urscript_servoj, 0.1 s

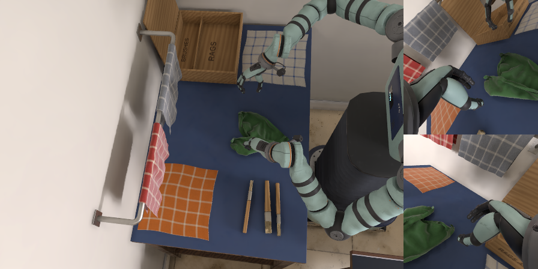R joints 53 54 -46 111 70 -71 85, 533 -122 140, -3 38 -93, 100 9 0, 40, tips 13 13 104, 18 65 105, 4 66 105. L joints 34 25 -20 119 60 -104 53, 495 105 128, 8 -9 -99, -91 40 -11, 35, tips 13 -15 105, 18 -63 105, 3 -63 105. Torso joints 236. Base. Camera 519 560 1364, 13 -37 -92, -99 -12 -9
servoj([0.9319, 0.9506, -0.7983, 1.9299, 1.2163, -1.2464, 1.4851]) # right
rq_move(128) # right
set_thumb([0.013, 0.013, 0.104]) # right
set_index([0.018, 0.065, 0.105]) # right
set_middle([0.004, 0.066, 0.105]) # right
servoj([0.5910, 0.4385, -0.3510, 2.0742, 1.0473, -1.8141, 0.9304]) # left
rq_move(143) # left
set_thumb([0.013, -0.015, 0.105]) # left
set_index([0.018, -0.063, 0.105]) # left
set_middle([0.003, -0.063, 0.105]) # left
set_torso([0.236])
set_base([0.000, 0.000, 0.0000])

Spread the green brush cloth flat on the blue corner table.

rq_move(129) # right
set_thumb([0.013, 0.012, 0.104]) # right
servoj([0.5963, 0.4117, -0.3135, 2.0256, 1.0327, -1.8228, 1.0260]) # left
rq_move(141) # left
set_thumb([0.013, -0.015, 0.104]) # left
set_middle([0.004, -0.064, 0.105]) # left
set_base([0.000, 0.000, 0.0002])
